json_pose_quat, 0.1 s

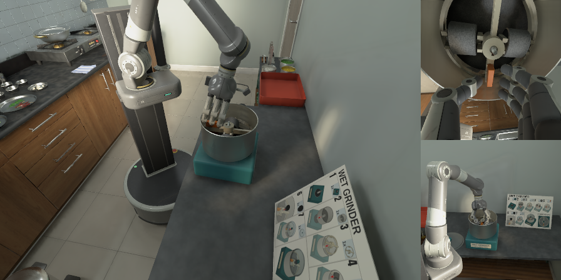R 474 170 243, -7 -26 -96, 75 -64 12, 35, tips 0 -30 177, 30 29 178, 0 29 178, -30 29 178. Base. Camera 1068 -176 727, -66 36 -66, 50 86 -3
{"arm": {"position": [0.474, 0.170, 0.243], "rotation": [0.106, 0.903, 0.408, -0.085], "gripper": 0.035, "thumb": [0.000, -0.030, 0.177], "index": [0.030, 0.029, 0.178], "middle": [0.000, 0.029, 0.178], "ring": [-0.030, 0.029, 0.178]}, "base": [0.000, 0.000, 0.000]}

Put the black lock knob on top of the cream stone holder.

{"arm": {"position": [0.466, 0.179, 0.286], "rotation": [0.099, 0.889, 0.439, -0.087], "gripper": 0.056, "thumb": [0.000, -0.041, 0.176], "index": [0.030, 0.038, 0.178], "middle": [0.000, 0.038, 0.178], "ring": [-0.030, 0.039, 0.178]}}
